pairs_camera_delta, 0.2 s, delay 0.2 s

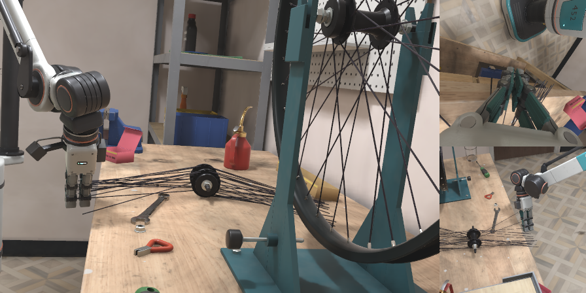R -295 105 967, -21 78 58, -31 -62 72, 5. Camera 275, 10 -98 -15

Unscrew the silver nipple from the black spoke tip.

position x=+0 y=+0 z=+0 rotation rx=-5.8 ry=+1.2 rz=-1.6 grip=-5
